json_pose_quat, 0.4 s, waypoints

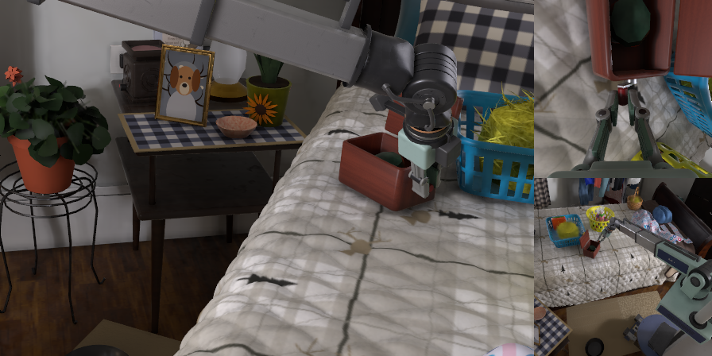R 886 -90 749, 34 41 -85, 81 34 48, 13. Base. Camera 337 -1024 1208, 27 87 -41, 96 -27 8
{"arm": {"position": [0.886, -0.090, 0.749], "rotation": [0.037, 0.508, 0.816, 0.273], "gripper": 0.013}, "base": [0.000, 0.000, 0.000]}

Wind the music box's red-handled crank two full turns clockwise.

{"arm": {"position": [0.901, -0.084, 0.761], "rotation": [-0.126, 0.554, 0.822, 0.028], "gripper": 0.000}}
